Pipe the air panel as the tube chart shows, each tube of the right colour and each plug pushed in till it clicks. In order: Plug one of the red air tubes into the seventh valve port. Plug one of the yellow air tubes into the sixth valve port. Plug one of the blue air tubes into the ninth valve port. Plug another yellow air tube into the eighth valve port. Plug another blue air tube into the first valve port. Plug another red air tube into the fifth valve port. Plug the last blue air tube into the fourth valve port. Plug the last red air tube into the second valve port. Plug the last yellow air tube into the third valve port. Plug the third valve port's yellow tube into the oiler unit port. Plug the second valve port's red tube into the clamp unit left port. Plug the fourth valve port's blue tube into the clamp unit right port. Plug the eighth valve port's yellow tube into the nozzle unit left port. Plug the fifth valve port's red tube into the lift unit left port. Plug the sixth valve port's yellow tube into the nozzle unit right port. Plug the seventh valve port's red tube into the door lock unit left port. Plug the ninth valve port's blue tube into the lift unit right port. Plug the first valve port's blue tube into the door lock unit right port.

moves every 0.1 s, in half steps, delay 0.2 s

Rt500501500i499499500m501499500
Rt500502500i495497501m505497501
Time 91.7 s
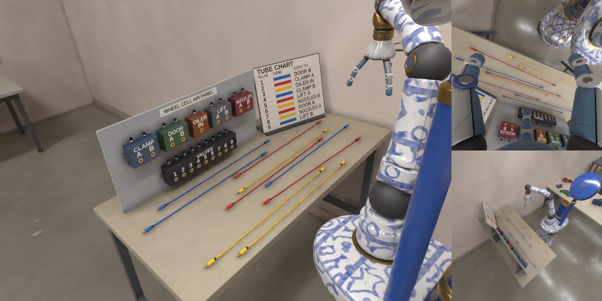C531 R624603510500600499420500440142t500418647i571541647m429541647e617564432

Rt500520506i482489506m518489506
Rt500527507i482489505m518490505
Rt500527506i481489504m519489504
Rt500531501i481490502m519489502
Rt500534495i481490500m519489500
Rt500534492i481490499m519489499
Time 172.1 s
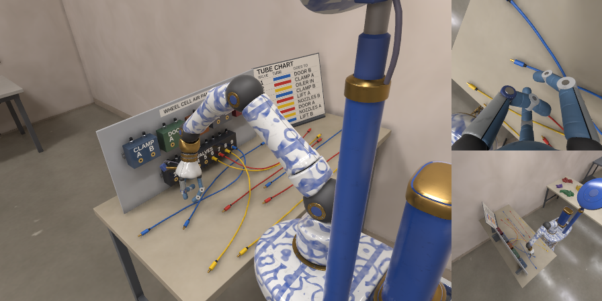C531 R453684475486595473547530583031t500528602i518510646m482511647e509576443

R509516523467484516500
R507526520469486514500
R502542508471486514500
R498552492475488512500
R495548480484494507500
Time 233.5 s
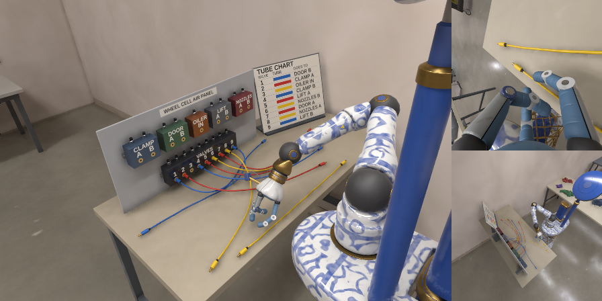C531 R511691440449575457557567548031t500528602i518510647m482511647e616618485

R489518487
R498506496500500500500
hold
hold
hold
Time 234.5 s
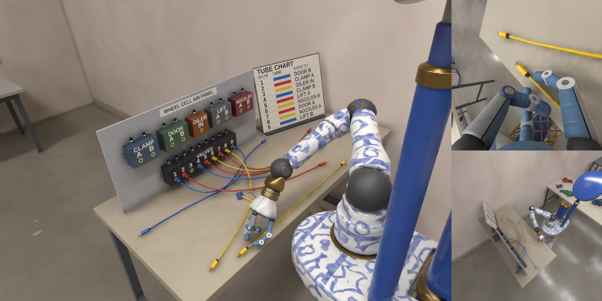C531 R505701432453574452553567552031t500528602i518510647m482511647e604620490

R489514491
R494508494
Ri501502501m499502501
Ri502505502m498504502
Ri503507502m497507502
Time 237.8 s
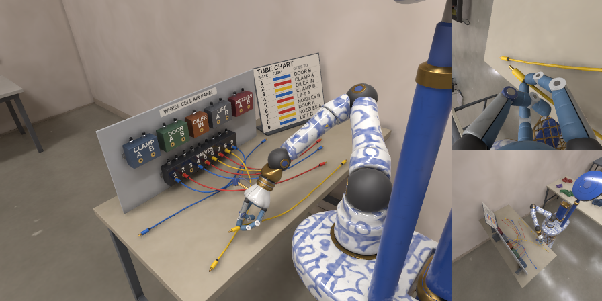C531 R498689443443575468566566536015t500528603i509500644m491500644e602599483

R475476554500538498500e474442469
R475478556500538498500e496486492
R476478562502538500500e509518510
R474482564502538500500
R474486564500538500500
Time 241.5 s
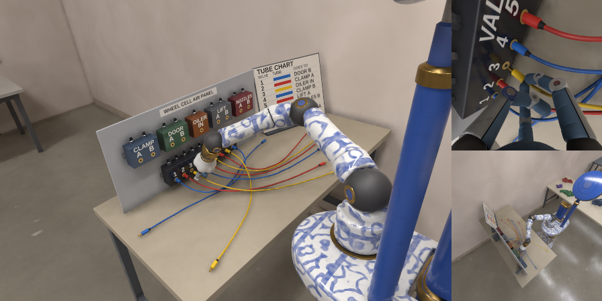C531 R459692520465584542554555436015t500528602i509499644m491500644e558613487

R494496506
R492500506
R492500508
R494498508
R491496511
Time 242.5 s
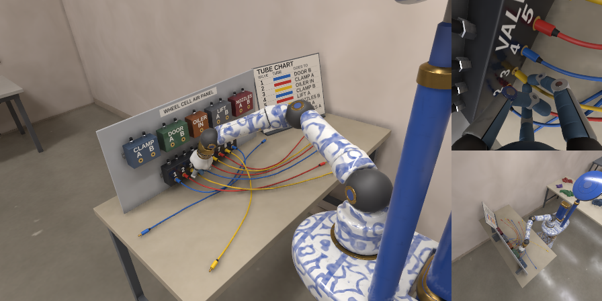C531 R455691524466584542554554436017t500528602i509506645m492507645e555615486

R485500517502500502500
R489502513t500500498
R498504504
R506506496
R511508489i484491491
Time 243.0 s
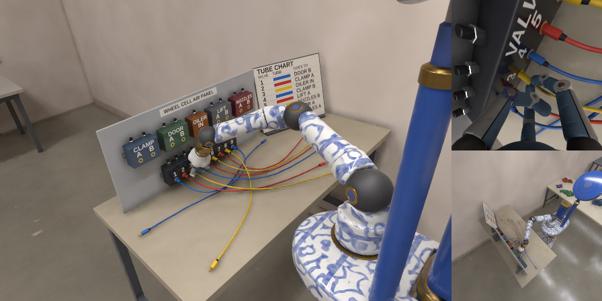C531 R454690525466584542554554436021t500528601i510510645m493511645e553616486

R515510485
R511506489
hold
hold
hold
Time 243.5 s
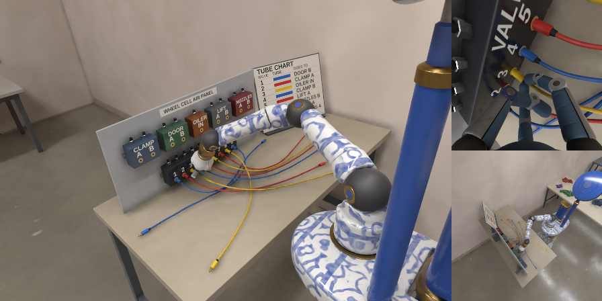C531 R456692523465583543554555436015t500528601i508499643m491500644e556614486

hold
hold
hold
Rt500500499i507504499m493504499
hold
Rt500500501i507505499m493505499
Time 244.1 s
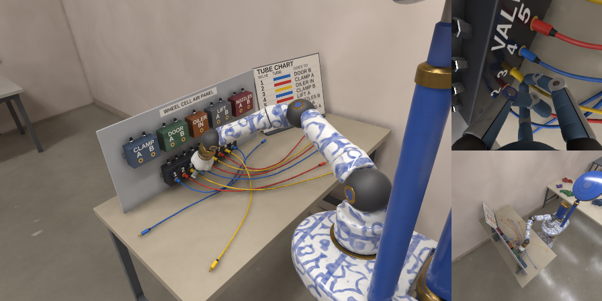C531 R456692523465583543554555436015t500528600i509499642m490499643e556614486

Ri510507502m490507502
Ri507507504m494507504
R500500498t500500501i503506504m497506503
Rt500500501i500504503m500504502
Rm501503501
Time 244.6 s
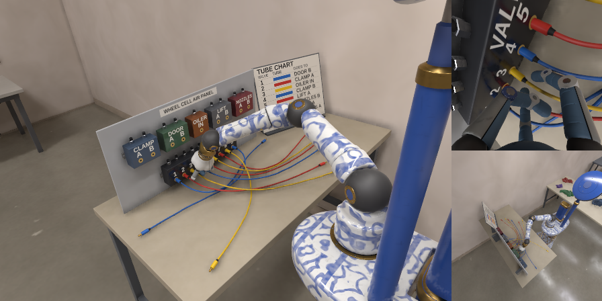C531 R457692523465584542554555436031t500528601i520508645m480508645e556614486

Ri499501501
Rm501502501
hold
hold
hold
R511476489e516486501
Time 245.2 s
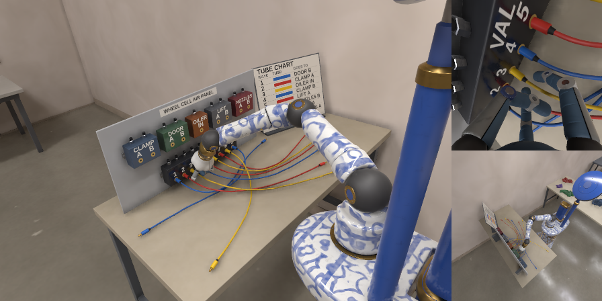C531 R456692522465584542554555436031t500528602i519510647m482509646e556614486

R527454476e532466500
R551446475502510500500e544448495
R569454478502522500500e550446493
R580472489502530500500
R586490499504536500500
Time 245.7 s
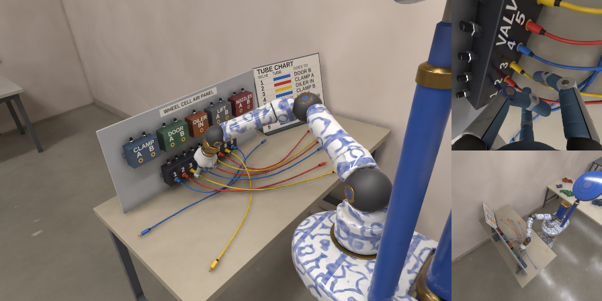C531 R464683518467583545550556434031t500528602i518510647m482510646e565604486

R586500503504538500500
R586502503504540500500
R588502503504540500500
R588500503504540500500e528480492
R588500503504540500500e528484494
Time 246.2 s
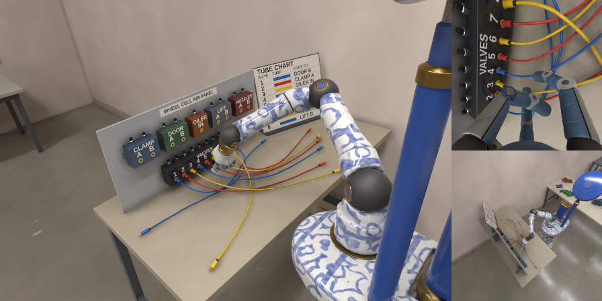C531 R487681518482581556525559423031t500528602i518510647m482510646e574596483

R586500505504540498500e524484493
R586502505504540498500e522486493
R586502503504540500500
R586504503504540498500
R586506505504540498500
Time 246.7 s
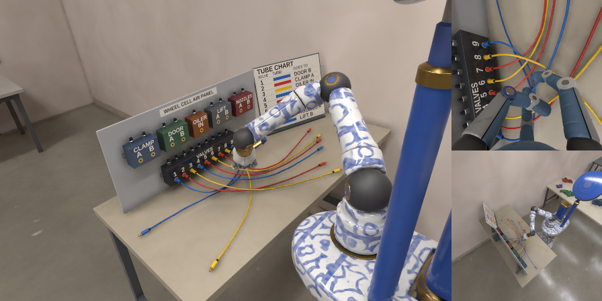C531 R511681519503578562497562422031t500528602i518510647m482510646e582591481

R586506505504540498500
R586506505504540498500e522500499
R586508505504540496500e522504501
R586512505504540496500e520502501
R584512503504540496500e520502501
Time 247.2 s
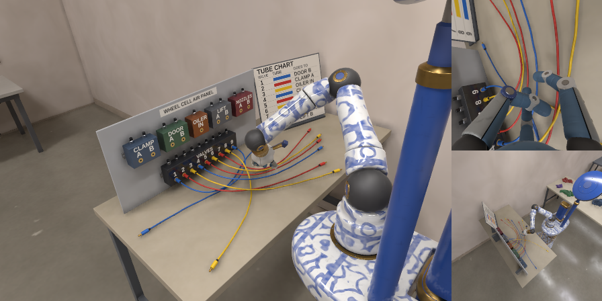C531 R535682520526576560470565430031t500528602i518510647m482510646e588590480

R584512503502540496500e522504501
R584512505502540496500e522506501
R582512505504540496500e524508503
R584512505504540496500
R584512505504538498500
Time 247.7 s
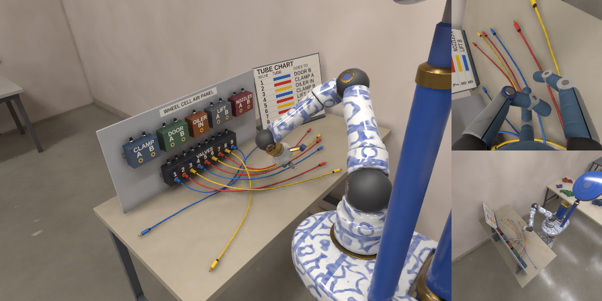C531 R559686521548573548450568447031t500528602i518510647m482510646e594591480

R584512505504538496500
R584514505504538496500e530514502
R583524511502532498500e536522504
R581534513502526498500e534526506
R563536512502516498500
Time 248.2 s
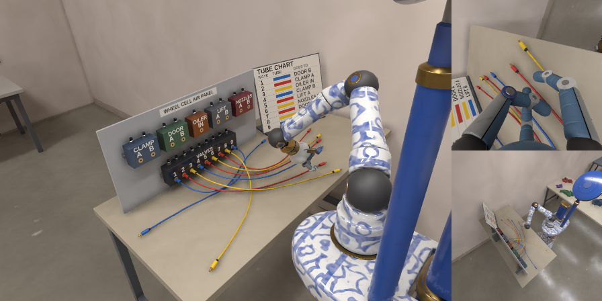C531 R580689522563570532437571468031t500528602i518510647m482510646e600593480

R541530512
R518516505
R506504502
hold
R500500500
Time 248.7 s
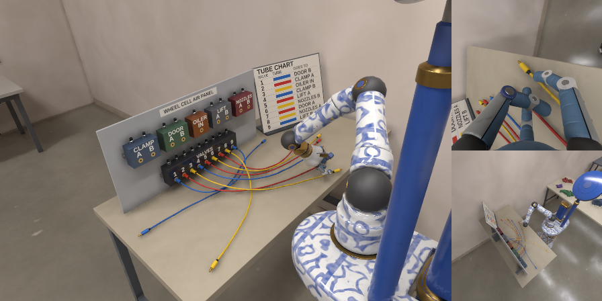C531 R594697524568569524435572477031t500528602i518510647m482510646e607598481

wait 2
R510514503
R522526507
R525526509
R521522509
R516518507
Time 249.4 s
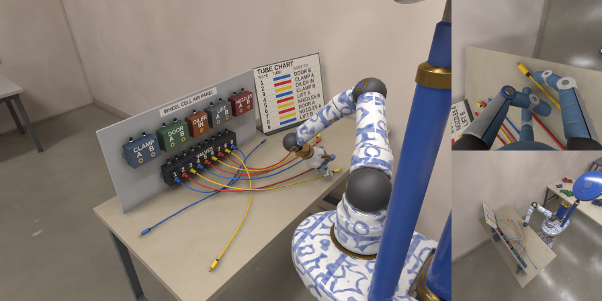C531 R597700525568569524435572476031t500528602i518510647m482510646e608600482

R514514505
R508508502
Ri501503501m499502501
Ri502506501m498504502
Ri503508502m497506503
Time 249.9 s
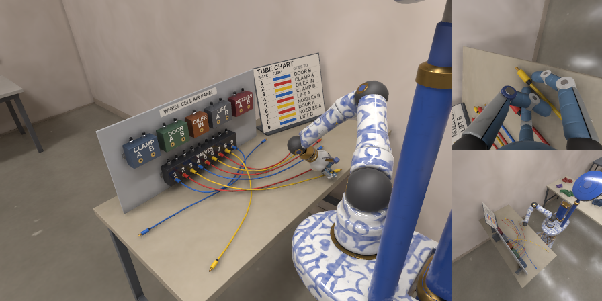C531 R601704527568569525435572477029t500528602i517508646m483509646e609602483

Ri490500501m509498501
Ri486495495m515494493
Ri487496495
Ri492497495m510496493
Ri493500498m510498495
Rm511498495
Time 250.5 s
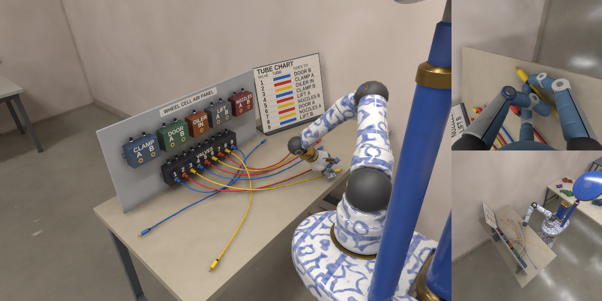C531 R601704527568569525435572476018t500528602i510505644m490505644e609603483

Rt500500498m511497494
hold
hold
hold
hold
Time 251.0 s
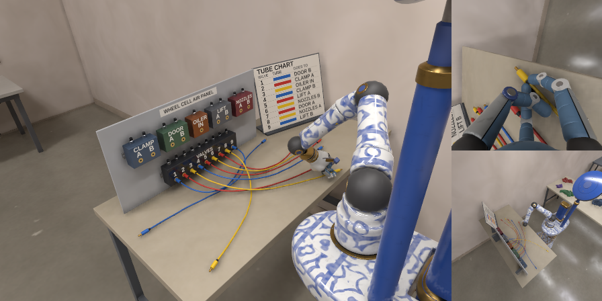C531 R601704527568569525435572476017t500528600i510505645m492504643e609602483

hold
hold
Rt500500502i496499501m506498499
Ri484492490m514493491
hold
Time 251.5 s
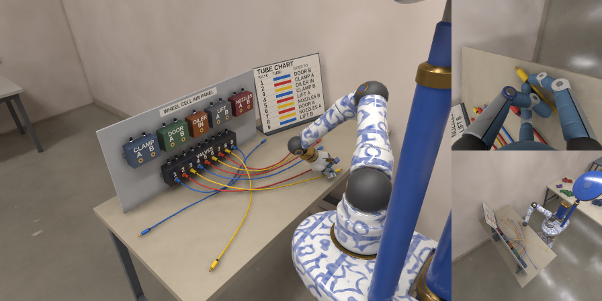C531 R601704527568569525435572476017t500528600i511505645m493503642e609602483

Rt500500498m514495491
Ri486498492m513499493
Ri486500492
hold
hold
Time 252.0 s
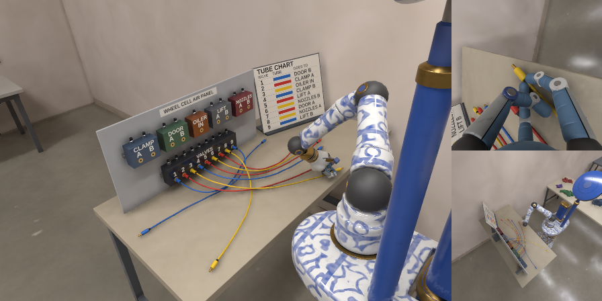C531 R601704527568569525435572476015t500528600i510500644m493499642e609602483

hold
R494472498500498500500e505484490
R488442495500496500500e505462480
R473422490498486502500e500440468
R459412486498476502500e496428458
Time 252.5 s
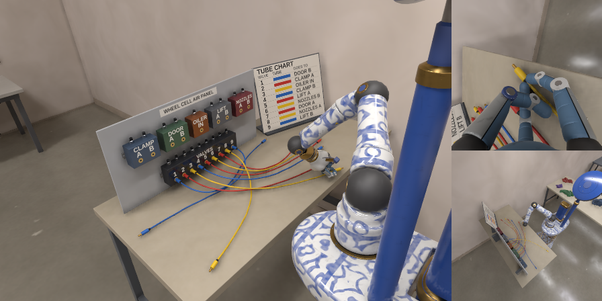C531 R600700526567569525435572476014t500528600i510501644m493500642e610599480

R449408483498468502500e493424450
R445408483496464502500e495426444
R445412483496464502500e494430440
R445414483496464502500e496434434
R441420483496462502500e496442434
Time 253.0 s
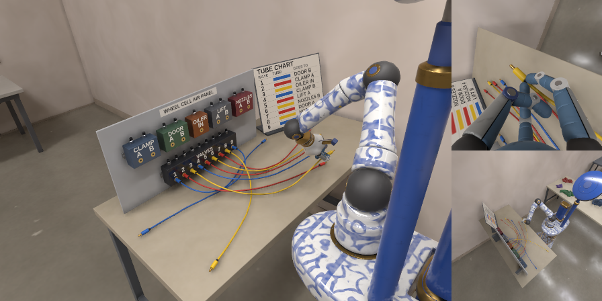C531 R589679523558571539441570460014t500528600i510501644m493500642e609582470

R441428483496462502500e498452438
R439438484496462502500e501462446
R439448482496462502500e503472454
R439458484496462500500e506480464
R439468484496462500500e509488475
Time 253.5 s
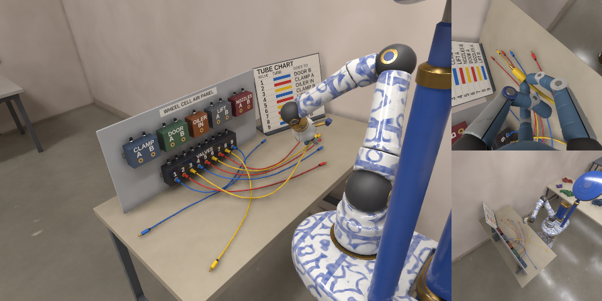C531 R571657519538574555459567438014t500528600i510501644m493500642e608566451

R437476484494462500500
R435482484494462502500
R435486484496462502500
R437488484496462500500
R437488484494460500500
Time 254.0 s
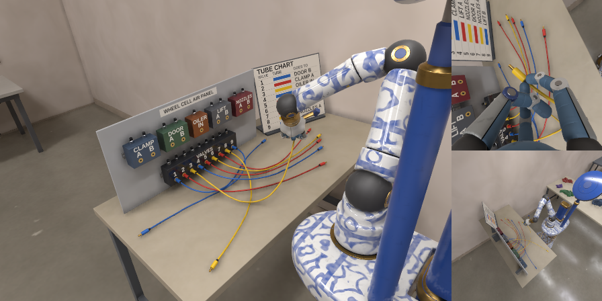C531 R553649514517577562483564425014t500528600i510501644m493500642e610565447

R437488484494462500500
R437486484496462500500e511516521
R435486484496462500500
R435488484494462502500
R435488484494462502500
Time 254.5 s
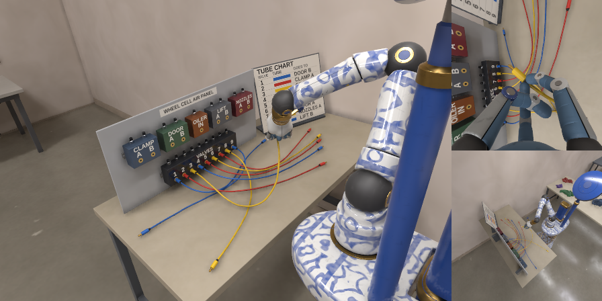C531 R535646509495579561512561422014t500528600i510501644m493500642e612568451

R435486484496460500500
R435486486496460500500
R429488492494462502500
R422492503494464502500
R415496525496468500500e459538559
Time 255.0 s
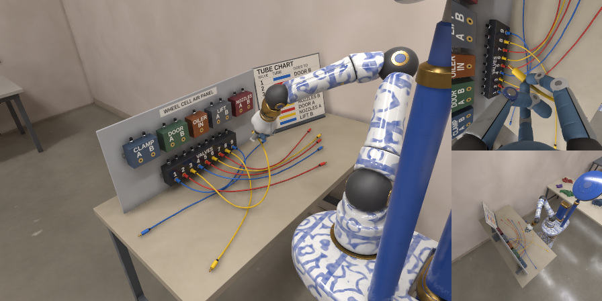C531 R519643505477581553536558427014t500528600i510501644m493500642e611572457

R413502547498474500500e446544563
R416508563500482502500e437544560
R420510571500488504500
R426512575500492502500
R432512572502494502500
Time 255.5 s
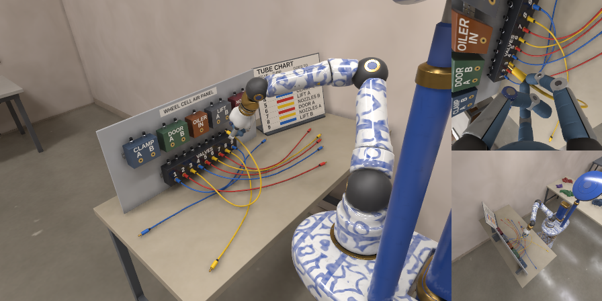C531 R494643515463583541555555438014t500528600i510501644m493500642e595584475

R447510557
R466506538502498502500
R485502521
R496500508
hold
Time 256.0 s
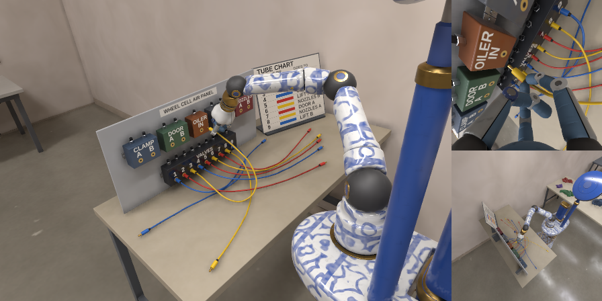C531 R480646529461584539558555440014t500528600i510501644m493500642e582591481

hold
hold
hold
R491512511496500496500
R479524519489498491500
R475524524489498491500
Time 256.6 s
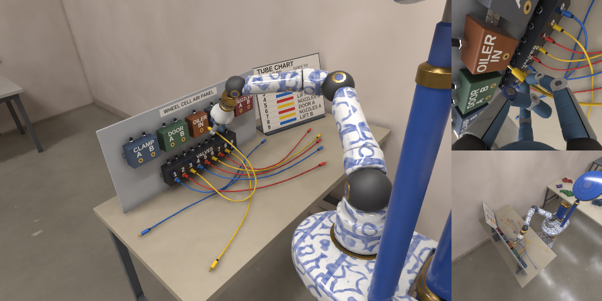C531 R479647530461583540558556441014t500528600i510501644m493500642e582592482

R479514521494500494500
R489504511
hold
hold
hold
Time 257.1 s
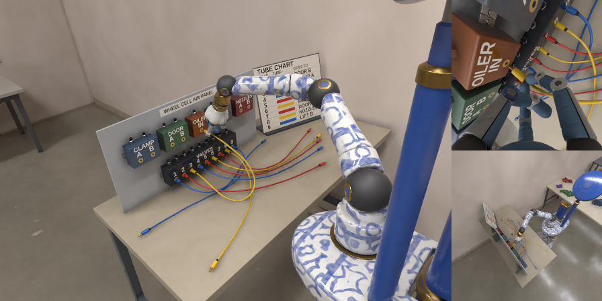C531 R474651535466588534562548438014t500528600i510501644m493500642e572598484

R500500502
hold
hold
hold
hold
